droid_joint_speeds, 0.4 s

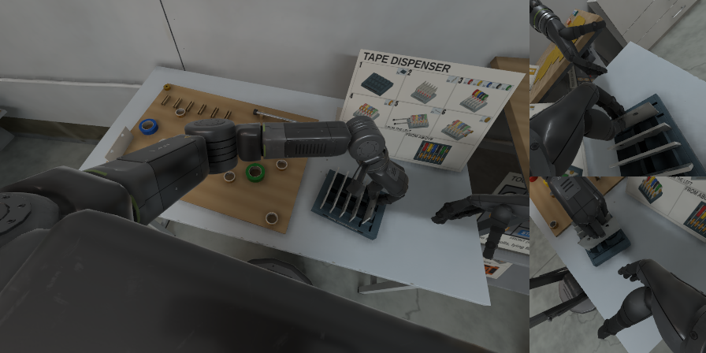R joints 48 70 -64 85 112 -79 -10, 333 -358 139, -71 27 -65, 68 53 -51, 96, tips 15 -12 123, 21 106 124, 4 106 125, -13 107 122, -28 104 102. L joints 56 1 -78 75 69 -55 -30, 389 -182 98, 5 -3 -100, 8 100 -2, 0, tips 14 -39 124, 24 -52 125, 6 -54 125, -10 -43 56, -22 -42 51. Torso joints 349. Base. Head 19 61. Camera 58 17 673, 45 16 -88, 32 -95 -1

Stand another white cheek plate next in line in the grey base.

[0.00, 0.00, 0.00, 0.00, 0.00, 0.00, 0.00, 0.00, 0.000, 0.000, 0.000, 0.000, 0.000, 0.000, 0.000, 0.000, 0.000, 0.000, 0.000, 0.000, 0.000, 0.000, 0.000, -0.04, 0.00, -0.02, -0.03, -0.03, 0.05, -0.03, 1.00, 0.000, 0.000, 0.000, 0.000, 0.000, 0.000, 0.000, 0.000, 0.000, 0.000, 0.000, 0.000, 0.000, 0.000, 0.000, 0.000, 0.000, 0.000, 0.000, 0.00, 0.00]
